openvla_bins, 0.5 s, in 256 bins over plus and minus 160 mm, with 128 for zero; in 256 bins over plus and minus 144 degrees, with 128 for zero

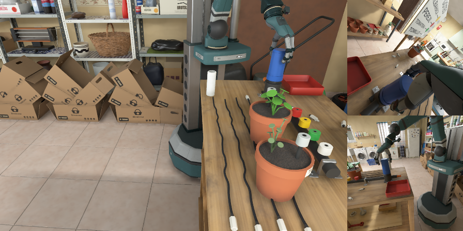R 392 -221 870, 1 87 50, 22 48 -85, 73, tips 15 3 124, 21 90 125, 4 90 125. Base. Camera 1249, -1 -87 -50

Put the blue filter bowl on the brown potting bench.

128 128 128 128 128 128 120 128 138 128 128 115 128 128 116 128 128 128 128
